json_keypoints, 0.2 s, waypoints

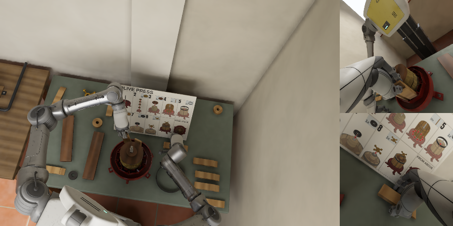R 651 -190 17, 0 0 -100, 98 20 0, 48, tips 13 19 134, 26 83 136, 7 83 136, -11 43 71. L 549 61 216, -9 -26 -96, 85 48 -21, 5, tips 16 -37 134, 26 -57 136, 7 -58 135, -11 -47 60. Base. Camera -9 -191 1769, 44 4 -90, 32 -94 11
{"right": {"points": [651.5, -190.5, 137.5, 618.2, -197.3, 17.5, 684.6, -183.6, 17.5], "thumb": [13.3, 18.9, 134.3], "index": [25.8, 82.9, 135.8], "middle": [7.2, 82.6, 135.6], "ring": [-10.7, 43.4, 71.0]}, "left": {"points": [559.6, 92.1, 331.1, 559.1, 67.1, 213.1, 538.0, 55.1, 218.3], "thumb": [16.3, -36.7, 134.2], "index": [26.2, -57.1, 135.8], "middle": [7.2, -58.3, 134.9], "ring": [-10.8, -46.7, 60.4]}, "base": [0.0, 0.0, 0.000]}

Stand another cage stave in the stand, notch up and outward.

{"right": {"points": [651.5, -191.1, 137.5, 618.3, -197.7, 17.5, 684.5, -184.0, 17.5], "thumb": [13.7, 18.9, 134.4], "middle": [7.1, 82.6, 135.4], "ring": [-10.7, 43.0, 71.0]}, "left": {"points": [551.6, 69.0, 331.4, 552.8, 52.9, 212.1, 535.7, 43.0, 214.9], "thumb": [17.3, -54.7, 129.2], "index": [22.7, -46.2, 130.8], "middle": [5.7, -50.8, 131.3], "ring": [-10.8, -46.8, 60.4]}}
